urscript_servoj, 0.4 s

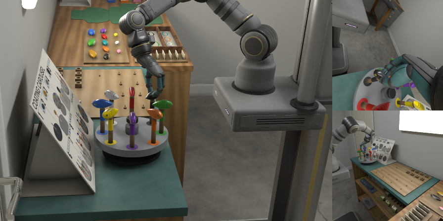R joints 38 49 68 94 -13 71 -96, 426 144 173, 5 -6 -100, -57 82 -7, 11, tips 13 26 104, 20 50 105, 5 50 105. Torso joints 582. Base. Camera 619 1561 785, -15 -89 -43, -99 14 5
servoj([0.6644, 0.8539, 1.1930, 1.6343, -0.2259, 1.2440, -1.6821])
rq_move(221)
set_thumb([0.013, 0.026, 0.104])
set_index([0.020, 0.050, 0.105])
set_middle([0.005, 0.050, 0.105])
set_torso([0.582])
set_base([0.000, 0.000, 0.0000])

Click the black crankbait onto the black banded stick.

servoj([0.6653, 0.8597, 1.1870, 1.6435, -0.2306, 1.2324, -1.6859])
rq_move(255)
set_thumb([0.016, 0.048, 0.096])
set_index([0.018, 0.038, 0.101])
set_middle([0.005, 0.041, 0.101])
